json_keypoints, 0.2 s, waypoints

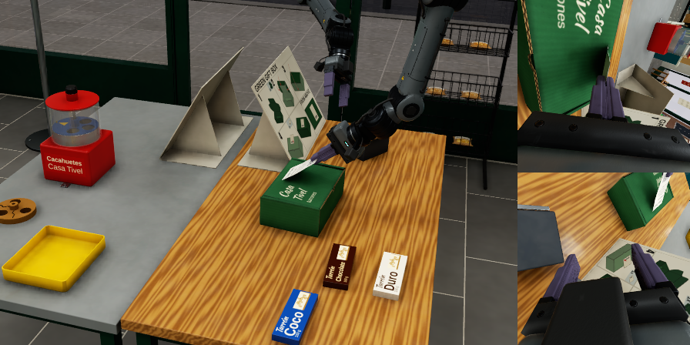R 153 129 189, 26 66 -71, 71 36 60, 80. L 318 447 153, 62 -45 -64, 53 -37 76, 0. Base. Camera 866 1945 948, -22 -85 -47, -97 24 2
{"right": {"points": [121.6, 49.9, 274.1, 117.3, 110.7, 159.3, 188.4, 147.0, 219.2]}, "left": {"points": [243.4, 500.1, 229.9, 323.2, 442.8, 160.3, 312.5, 450.4, 144.7]}, "base": [0.0, 0.0, 0.000]}

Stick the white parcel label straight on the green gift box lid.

{"right": {"points": [121.5, 49.7, 274.0, 117.2, 110.5, 159.3, 188.3, 146.8, 219.2]}, "left": {"points": [236.1, 505.0, 216.6, 315.9, 447.8, 146.8, 305.4, 455.3, 131.6]}, "base": [0.0, 0.1, 0.000]}
